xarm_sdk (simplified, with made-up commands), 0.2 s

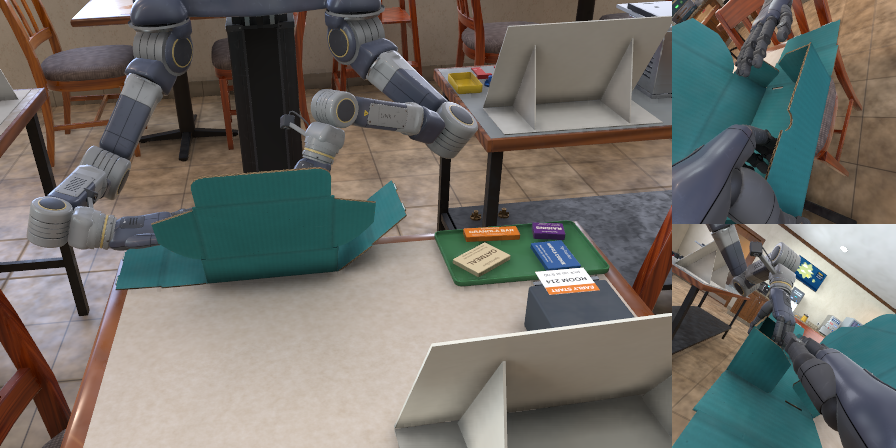R 524 -158 773, -10 55 -83, 2 84 55, 30, tips 55 104 74, 27 144 97, 4 153 102, -18 145 97, -40 124 83. L 459 48 774, -3 5 -100, -70 71 5, 72, tips 15 -3 125, 19 -94 125, 5 -86 125, -12 -83 122, -28 -85 109. Base. Camera 1588 31 1428, -86 7 -50, 10 99 -4
right.set_servo_cartesian([523.6, -158.3, 773.4, 146.7, -5.4, -177.9])
right.set_gripper_position(264)
right.move_thumb(55.2, 103.7, 74.3)
right.move_index(26.9, 143.7, 96.8)
right.move_middle(4.4, 153.4, 101.8)
right.move_ring(-18.0, 144.8, 97.3)
right.move_little(-40.4, 124.4, 83.2)
left.set_servo_cartesian([459.2, 47.7, 773.7, 176.9, 0.5, -135.7])
left.set_gripper_position(641)
left.move_thumb(15.5, -2.6, 125.0)
left.move_index(19.4, -94.1, 124.7)
left.move_middle(4.5, -86.0, 124.5)
left.move_ring(-12.4, -83.2, 122.0)
left.move_little(-27.6, -84.9, 109.0)
base.move(0.0, 0.0, 0.0)

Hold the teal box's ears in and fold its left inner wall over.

right.set_servo_cartesian([518.3, -159.3, 760.7, 147.0, 1.8, -177.4])
right.set_gripper_position(263)
right.move_index(27.0, 143.7, 96.8)
right.move_middle(4.5, 153.5, 101.7)
right.move_ring(-18.0, 144.9, 97.2)
right.move_little(-39.4, 122.4, 86.1)
left.set_servo_cartesian([456.3, 49.9, 762.7, 174.0, 0.0, -136.1])
left.set_gripper_position(611)
left.move_thumb(14.6, -3.2, 125.0)
left.move_index(21.3, -88.6, 125.7)
left.move_middle(4.2, -85.4, 125.2)
left.move_ring(-12.4, -83.0, 122.0)
left.move_little(-27.7, -85.0, 109.0)
